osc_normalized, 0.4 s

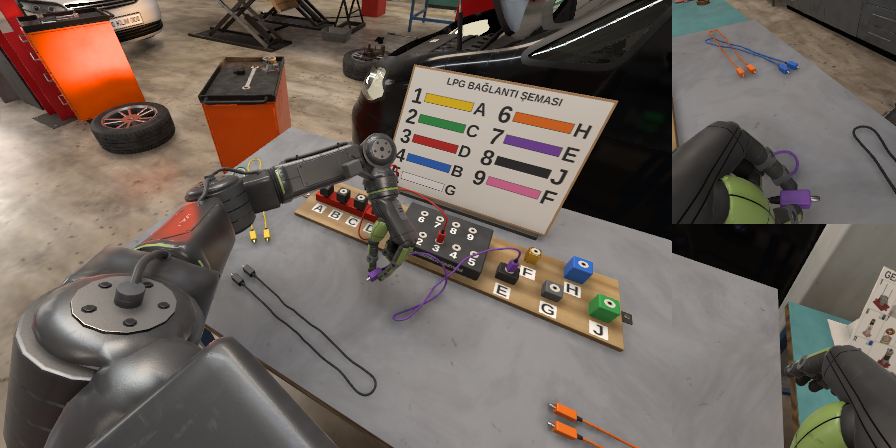R 494 -394 1036, 4 17 -98, 98 -17 1, 96, tips 15 -12 123, 21 106 124, 4 106 125, -13 107 122, -28 104 102. L 398 226 897, -52 -1 -85, -3 100 1, 1, tips 14 -36 124, 18 -58 126, 7 -45 63, -10 -41 57, -21 -41 51. Base. Head 42 45. Camera 83 53 1377, 53 47 -71, 66 -75 0

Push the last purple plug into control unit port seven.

[0.003, 0.000, -0.001, 0.000, 0.000, 0.000, -1.00, 0.000, 0.000, 0.000, 0.000, 0.000, 0.000, 0.000, 0.000, 0.000, 0.000, 0.000, 0.000, 0.000, 0.000, 0.000, 0.278, -0.025, 0.228, 0.015, -0.440, 0.025, 1.00, 0.000, 0.000, 0.000, 0.000, 0.000, 0.000, 0.000, 0.000, 0.000, 0.005, -0.009, -0.003, 0.000, 0.000, 0.000, 0.000, 0.000, 0.000, 0.000, 0.000]
